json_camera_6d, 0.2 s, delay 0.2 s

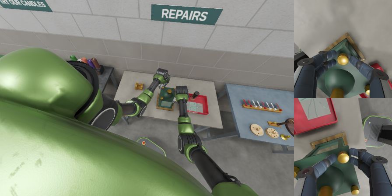R 264 16 921, -3 54 84, -36 78 -51, 27, tips 0 -23 145, 12 22 146, -12 22 146. L 161 -111 989, -6 52 85, 79 -50 36, 28, tips 0 23 145, 12 -23 146, -12 -22 146. Base. Camera 1018, 0 -48 -88
{"right": {"position": [0.264, 0.016, 0.921], "rotation": [0.933, 0.315, -0.176, -0.360, 0.779, -0.514], "gripper": 0.027, "thumb": [0.000, -0.023, 0.145], "index": [0.012, 0.022, 0.146], "middle": [-0.012, 0.022, 0.146]}, "left": {"position": [0.161, -0.111, 0.989], "rotation": [-0.615, -0.690, 0.380, 0.786, -0.502, 0.361], "gripper": 0.028, "thumb": [0.000, 0.023, 0.145], "index": [0.012, -0.023, 0.146], "middle": [-0.012, -0.022, 0.146]}, "base": [0.000, 0.000, 0.000]}

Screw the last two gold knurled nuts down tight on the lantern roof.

{"right": {"position": [0.265, 0.015, 0.922], "rotation": [0.966, 0.227, -0.128, -0.260, 0.813, -0.521], "gripper": 0.028, "thumb": [0.000, -0.022, 0.145], "index": [0.012, 0.021, 0.146], "middle": [-0.012, 0.022, 0.147]}, "left": {"position": [0.162, -0.112, 0.990], "rotation": [-0.719, -0.609, 0.334, 0.693, -0.600, 0.400], "gripper": 0.028, "thumb": [0.000, 0.022, 0.145], "index": [0.012, -0.022, 0.146], "middle": [-0.012, -0.022, 0.146]}, "base": [0.000, 0.000, 0.000]}
